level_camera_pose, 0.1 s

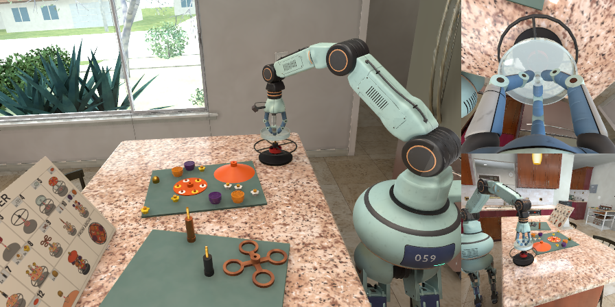R 158 543 1374, 0 100 -1, 20 1 98, 14, tips 0 -15 145, 13 7 145, -13 7 145. Base. Camera 1590, -3 42 91, 100 6 0
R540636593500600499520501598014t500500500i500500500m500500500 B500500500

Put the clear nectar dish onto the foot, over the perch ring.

R540638593500600499520501598000t500514493i483490489m516489490
